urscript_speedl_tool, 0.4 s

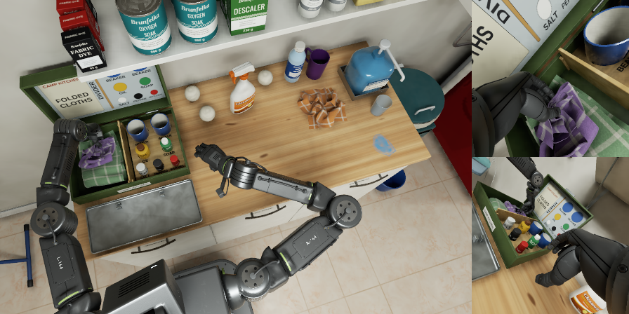R -93 1003 380, -27 94 23, -71 -35 61, 53, tips 12 6 104, 18 72 106, 4 72 105, -10 72 102, -23 72 92. L -501 1116 499, 9 96 -28, 12 -29 -95, 16, tips 13 -25 104, 17 -53 105, 3 -54 105, -11 -54 102, -23 -55 92. Base. Camera 2077, 1 93 37, 100 -1 0

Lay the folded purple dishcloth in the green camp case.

speedl(in_tool([0.000, 0.000, 0.000, 0.00, 0.00, 0.00]), a=5) # right
rq_move(87) # right
set_thumb([0.000, 0.000, 0.000]) # right
set_index([0.000, 0.000, 0.000]) # right
set_middle([0.000, 0.000, 0.000]) # right
set_ring([0.000, 0.000, 0.000]) # right
set_little([0.000, 0.000, 0.000]) # right
speedl(in_tool([-0.006, 0.000, -0.011, 0.00, 0.00, 0.00]), a=5) # left
rq_move(204) # left
set_thumb([0.000, 0.000, 0.000]) # left
set_index([0.000, 0.000, 0.000]) # left
set_middle([0.000, 0.000, 0.000]) # left
set_ring([0.000, 0.000, 0.000]) # left
set_little([0.000, 0.000, 0.000]) # left
set_base([0.000, 0.000, 0.000])
